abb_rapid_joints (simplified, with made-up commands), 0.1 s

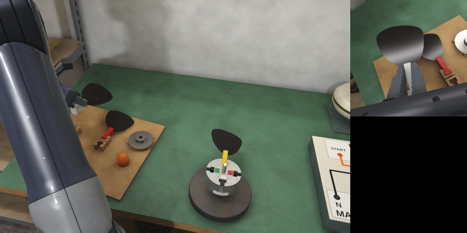R joints -62 40 85 -52 50 -81, 425 408 136, 65 -4 -75, -6 -100 0, 12. Torso joints 508. Base. Camera -50 -201 692, 66 38 -65, 51 -86 2
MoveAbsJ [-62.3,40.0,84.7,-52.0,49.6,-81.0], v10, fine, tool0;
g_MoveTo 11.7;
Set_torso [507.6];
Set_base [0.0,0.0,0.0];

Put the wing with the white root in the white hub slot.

MoveAbsJ [-61.6,37.5,81.4,-46.5,65.4,-74.0], v400, fine, tool0;
g_MoveTo 0.0;
Set_base [-0.1,0.0,0.0];
